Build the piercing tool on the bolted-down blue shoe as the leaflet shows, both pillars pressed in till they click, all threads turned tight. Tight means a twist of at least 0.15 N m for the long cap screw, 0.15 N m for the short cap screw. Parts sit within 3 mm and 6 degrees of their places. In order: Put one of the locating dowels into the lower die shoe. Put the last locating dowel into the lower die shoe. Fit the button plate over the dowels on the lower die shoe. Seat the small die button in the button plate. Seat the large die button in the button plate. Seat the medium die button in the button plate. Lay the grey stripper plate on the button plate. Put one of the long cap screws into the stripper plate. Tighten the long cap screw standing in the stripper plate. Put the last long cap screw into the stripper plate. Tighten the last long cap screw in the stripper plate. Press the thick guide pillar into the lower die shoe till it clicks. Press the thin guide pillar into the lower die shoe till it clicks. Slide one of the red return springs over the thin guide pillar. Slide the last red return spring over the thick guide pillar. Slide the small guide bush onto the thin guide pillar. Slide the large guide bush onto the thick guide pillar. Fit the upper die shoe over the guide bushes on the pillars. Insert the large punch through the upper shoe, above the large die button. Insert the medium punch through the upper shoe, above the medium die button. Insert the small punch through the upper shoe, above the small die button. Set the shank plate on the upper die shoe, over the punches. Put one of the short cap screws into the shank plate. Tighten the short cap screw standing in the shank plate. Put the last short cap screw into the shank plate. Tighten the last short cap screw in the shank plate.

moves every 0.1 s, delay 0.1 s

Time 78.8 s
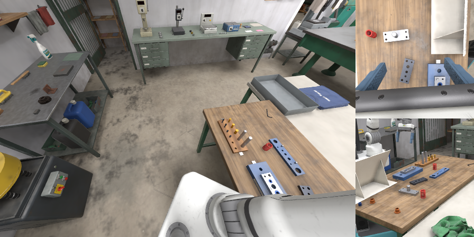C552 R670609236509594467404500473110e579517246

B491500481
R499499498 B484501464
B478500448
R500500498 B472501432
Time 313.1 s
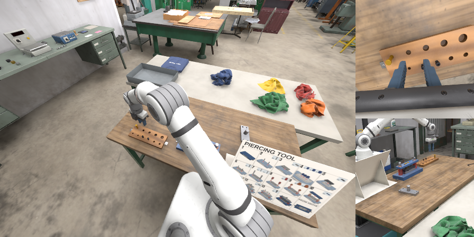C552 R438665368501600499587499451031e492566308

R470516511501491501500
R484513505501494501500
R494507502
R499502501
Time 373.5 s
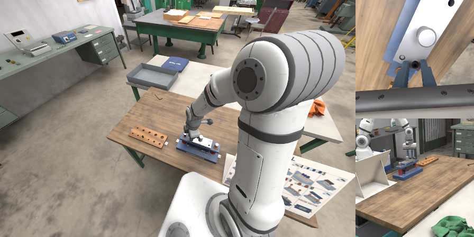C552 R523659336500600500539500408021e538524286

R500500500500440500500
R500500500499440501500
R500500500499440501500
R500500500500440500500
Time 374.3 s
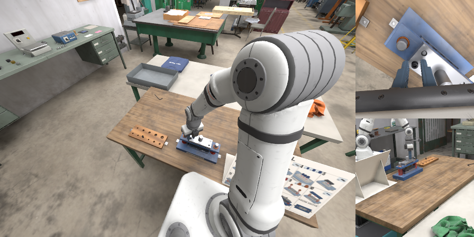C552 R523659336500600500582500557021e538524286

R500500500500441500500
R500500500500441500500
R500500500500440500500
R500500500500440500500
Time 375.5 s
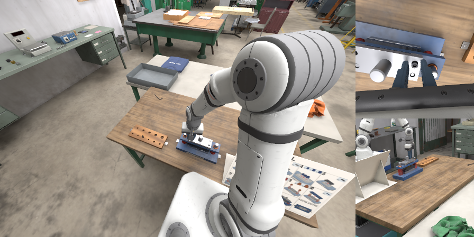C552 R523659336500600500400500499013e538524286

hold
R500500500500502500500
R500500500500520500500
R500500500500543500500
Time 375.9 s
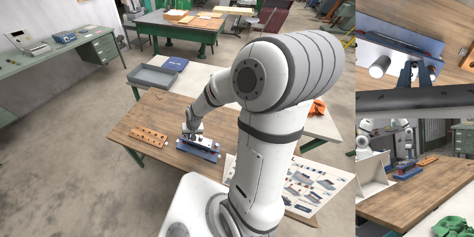C552 R523659336500600500400500508012e538524286

R500500500500557500500
R500500500500560499500
R500500500500560499500
R500500500500560499500
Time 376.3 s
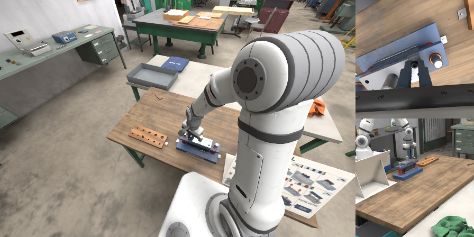C552 R523659336500600500441500580012e538524286

R500500500500560499500
R500500500500560499500
R500500500500560499500
R500500500500560499500
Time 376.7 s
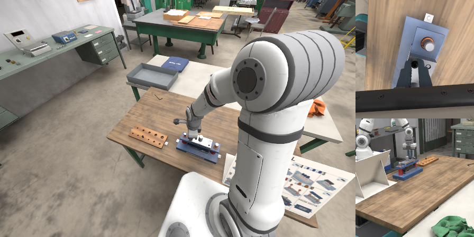C552 R523659336500600500525500597012e538524286

R500500500500560499500
R500500500501560500500
R500500500501560500500
R500500500500560499500
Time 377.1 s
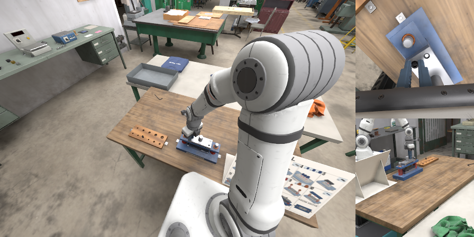C552 R523659336500600500591500542012e538524286

R500500500500560499500
R500500500500559499500
R500500500500560500500
R500500500500560500500
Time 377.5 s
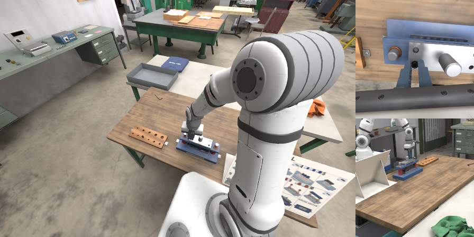C552 R523660336500600500590500456012e538524286

R500500500500560499500
R500500500500560499500
R500500500501560499500
R500500500501560499500
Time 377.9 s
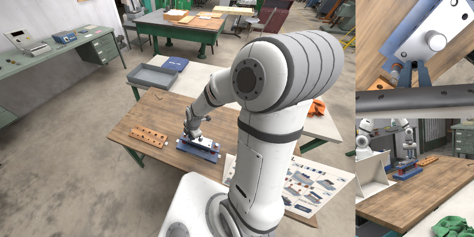C552 R523659336500600500524500403011e538524286

R500500500500498500500
hold
hold
hold
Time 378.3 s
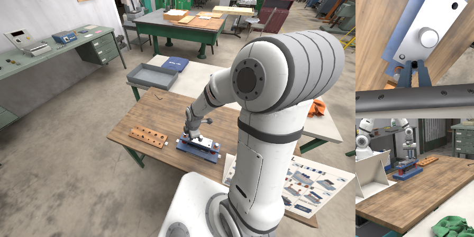C552 R523659336500600500525500403010e538524286

R500500500500499500500
R500500500500500500500
R500500500500511500500
R500500500500527500500
R500500500500537500500
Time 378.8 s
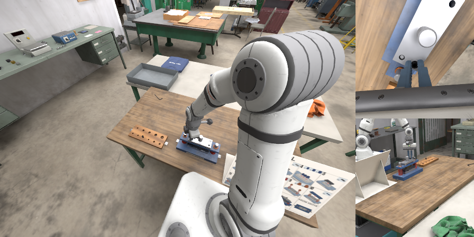C552 R523659336500600500508500400011e538524286

R500500500500540499500
R500500500500540499500
R500500500500539500500
R500500500500539500500
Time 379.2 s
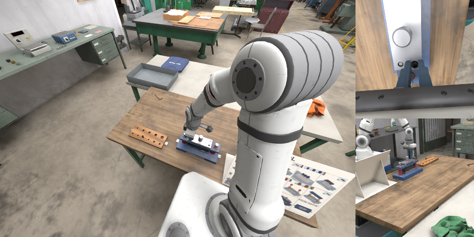C552 R523659336500600500452500412012e538524287

R500500500500539499500
R500500500500527499500
R500500500500512500500
hold
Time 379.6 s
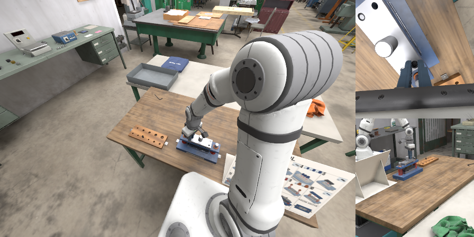C552 R523659336500600499423500436010e538524287

hold
R500500500500500500511
hold
hold
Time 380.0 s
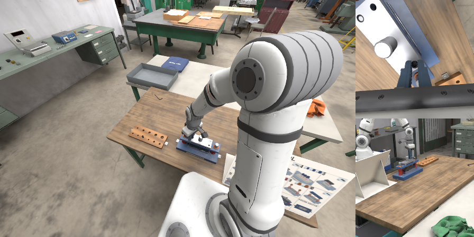C552 R522659336500600500423500437016e538524287

hold
R500499500
hold
hold
hold
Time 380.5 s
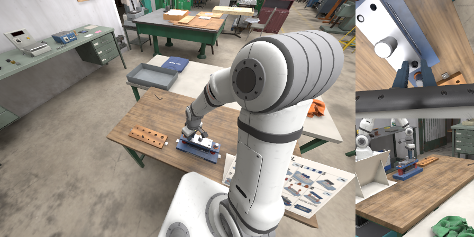C552 R522659336500600500422500437021e538524287

R499490500
R495481501500498500500
R478483504500485500500
R460492508500471500507
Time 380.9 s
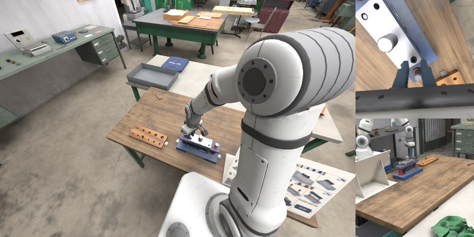C552 R518654337500600500428500430021e537522283

R449504511500464500500
R447512511500462501500
R448516510500461501500
R447518510500461501500
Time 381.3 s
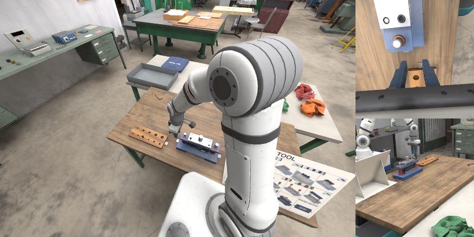C552 R497657341501600500476500403028e526528289

R447518510500461501500
R448518511500461501500
R448518511499461501500
R448519510499461501500
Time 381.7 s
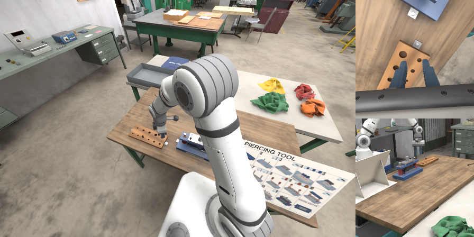C552 R474665346501600500533499406028e511538296

R448519510500461501500
R448518510500462501500
R450517510500463501500
R454516509500466501500
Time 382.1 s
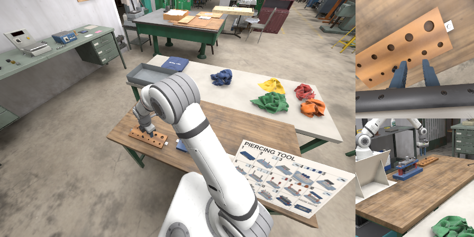C552 R452673350501600500579499438028e498551301

R466511507500474501500
R478507504500484501500
R490503502500492501500
hold
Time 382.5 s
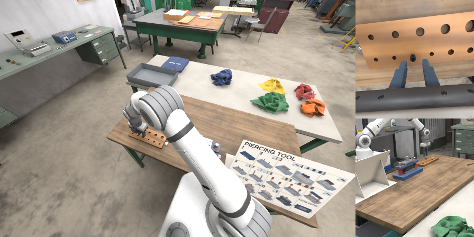C552 R441676352500600500593500462028e492558302

hold
hold
R500507501
R500514502501501500500
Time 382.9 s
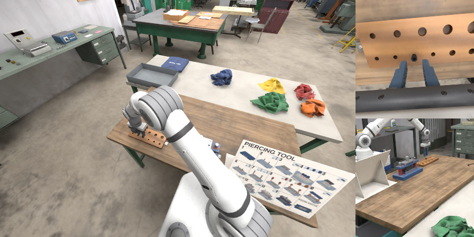C552 R441677352500600500593500463028e491559303

R501517501
R501514500
R500508500
hold
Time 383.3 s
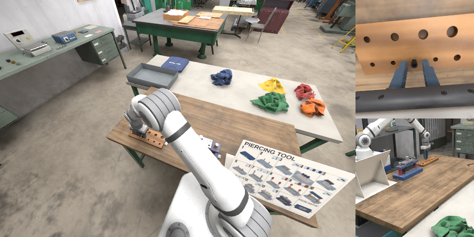C552 R441683352500600500592500462028e490562304

R500500500
R501499499500500500471
R500499500
hold
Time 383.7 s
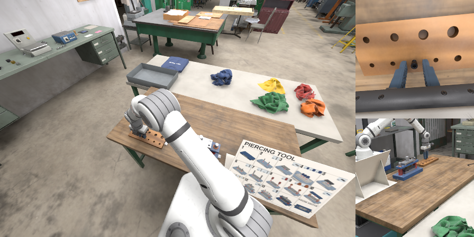C552 R441683352500600500592500462028e490562304

hold
hold
hold
hold
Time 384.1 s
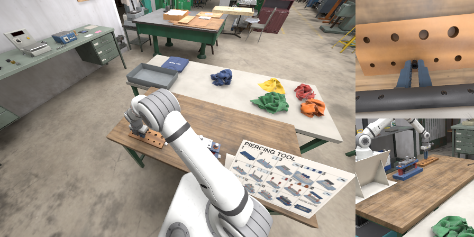C552 R441683352500600500592500462011e490562304

hold
R500491500
R501480499500499500500
R507471496500495500500
R515467492500489500500
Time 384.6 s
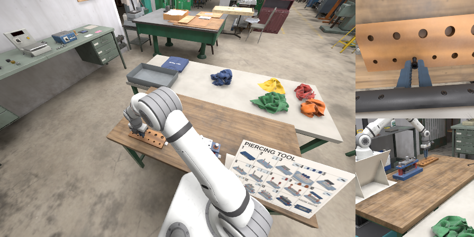C552 R442676352500600500594500465011e493557302

R527469485500481500500
R537475479499474500500
R543480475499471499500
R545484475499470499500
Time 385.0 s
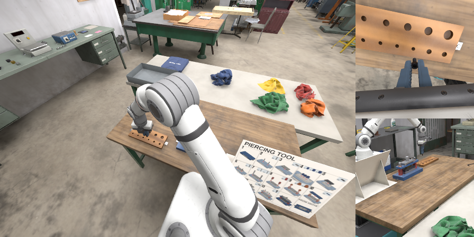C552 R457665344500600500600500499011e503542295

R546486475500470500500
R547486476500470500500
R548486477499470499500
R548486479499470499500
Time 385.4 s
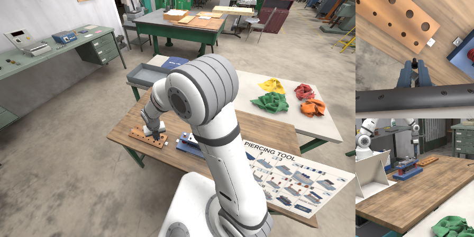C552 R477659333500600500591500542011e516530286

R549486483499470500500
R550486485500470500500
R551486488500470500500
R551486491500470499500
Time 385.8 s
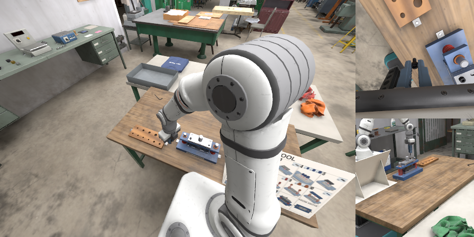C552 R498653327499600501564500577011e530522278

R551486494500470499500
R551486496500470499500
R552486499499471500500
R553487501499470500500
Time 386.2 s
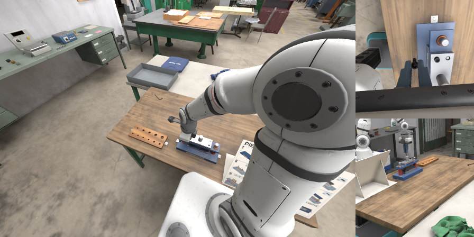C552 R520647325499600500525500597011e542517269

R553489502500470499500
R552493502501470499500
R548503501500472499500
R541513502500474500500
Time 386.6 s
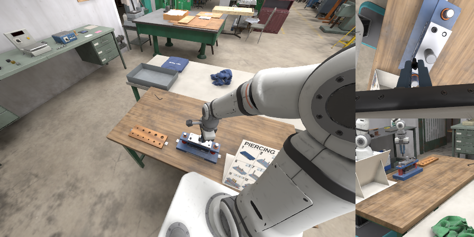C552 R542645325500600500482500598011e549516265

R526517502500480500500
R512516501500487499500
R503509500
R500503501
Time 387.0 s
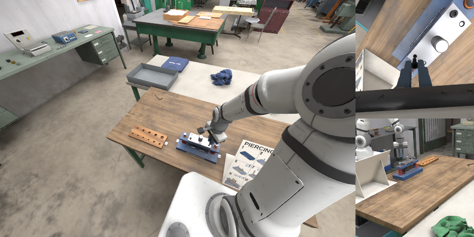C552 R549651325500600500462500592011e551517271

R500500501500500500500
hold
hold
R500502500501500500500
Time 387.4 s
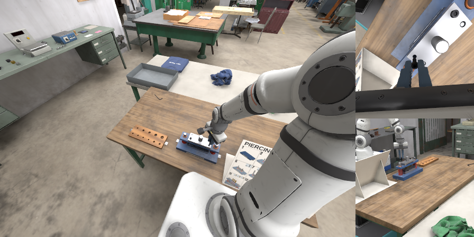C552 R549651325500600500461500592011e551517271

R500505500
R500506500501500500500
R500506500501500500500
R500505500501500500500
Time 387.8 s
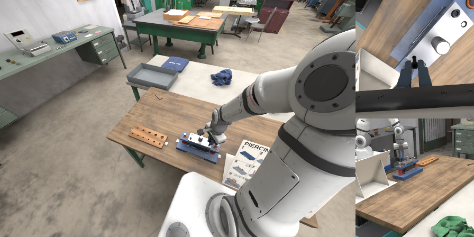C552 R549653325500600502461499592011e551518273

R500505500
R500506500
R500506500
R500506500
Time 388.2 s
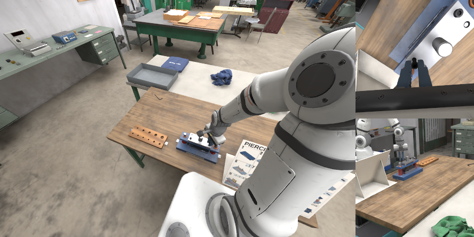C552 R549656325500600502461498592011e550518275

R500505500
R500505500
R500506500
R500505500
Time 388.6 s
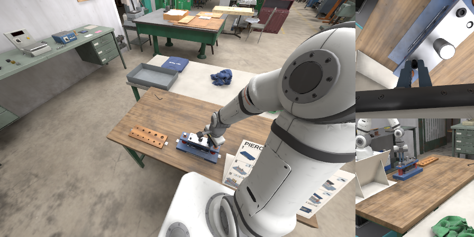C552 R549658325500600502461498592011e550519278

R500498500
hold
hold
hold
hold
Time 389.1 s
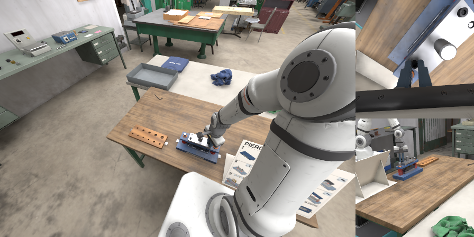C552 R549658325500600502461498592011e550519278

hold
R500500500500524500500
R500501500500548500500
R500501500500558499500
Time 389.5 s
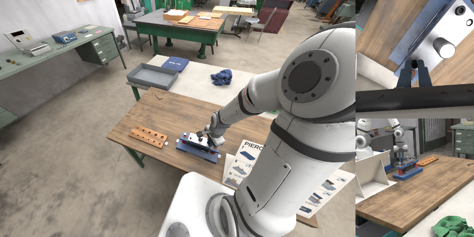C552 R549658325500600502484498599011e550519278

R500500500500559499500
R500500501500559499500
R500499501500559500500
R500499501501559500500
